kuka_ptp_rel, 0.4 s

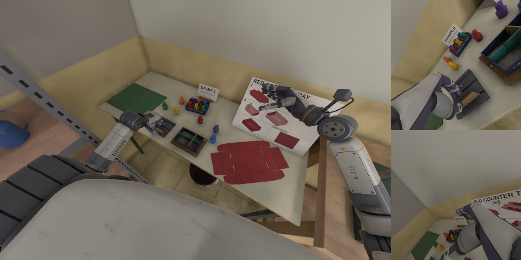R joints 31 40 -27 111 -105 38 -123, 572 -81 346, 3 96 -29, 100 -1 8, 96, tips 15 -12 123, 21 106 124, 4 106 125, -13 107 122, -28 104 102. L joints -11 36 8 113 28 -60 -6, 474 405 64, 11 21 -97, -98 19 -7, 15, tips 15 -32 124, 24 -62 125, 6 -62 125, -10 -40 66, -21 -39 60. Torso joints 772. Base. Camera 118 25 673, 54 20 -81, 35 -94 0

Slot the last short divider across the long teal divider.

L: PTP_REL {A1 -0.24, A2 -0.81, A3 -0.85, A4 -1.98, A5 -0.77, A6 2.30, A7 -0.58}
L: GRIP(14.3)
